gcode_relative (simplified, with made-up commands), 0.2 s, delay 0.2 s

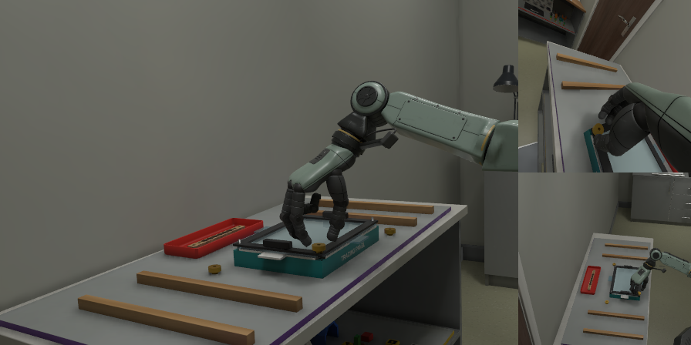R 587 -158 94, 0 -1 -100, 92 39 0, 32, tips 19 30 148, 30 82 150, 8 81 150, -13 49 80. Base. Camera 451 879 370, 22 -96 -15, -97 -22 -6

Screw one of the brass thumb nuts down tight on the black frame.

G91 G1 X0.3 Y0.5 Z-2.4 A0.3 B-0.1 C17.6 S31.8
